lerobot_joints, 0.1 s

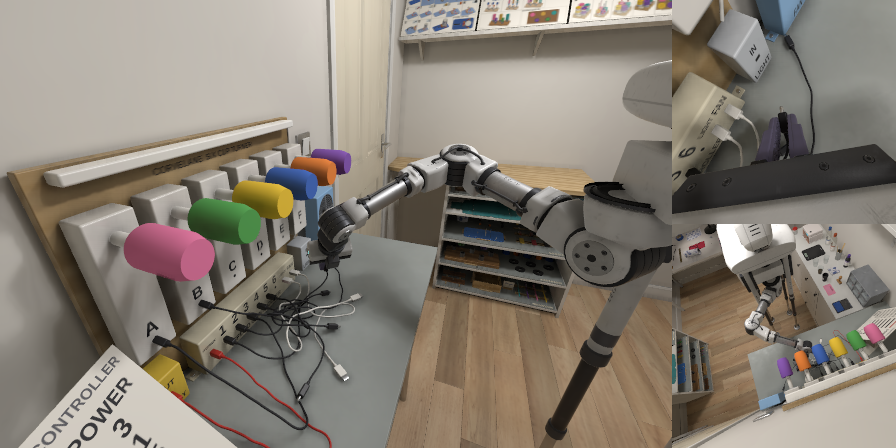R joints 44 104 -103 102 68 -86 111, 825 -53 912, 35 -43 -83, -77 -63 0, 12. Torso joints 629. Base. Camera 503 604 1391, 36 -83 -43, -92 -39 -2
{"j1.pos": 44.4, "j2.pos": 103.5, "j3.pos": -102.9, "j4.pos": 102.1, "j5.pos": 68.2, "j6.pos": -85.7, "j7.pos": 111.2, "grip.pos": 11, "t1.pos": 628.6, "forward.pos": 0.0, "left.pos": 0.0, "turn_left.pos": 0.0}

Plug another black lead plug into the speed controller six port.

{"j1.pos": 47.2, "j2.pos": 104.5, "j3.pos": -102.3, "j4.pos": 105.9, "j5.pos": 65.1, "j6.pos": -78.4, "j7.pos": 101.1, "grip.pos": 0, "t1.pos": 628.2, "forward.pos": 0.0, "left.pos": 0.0, "turn_left.pos": 0.0}
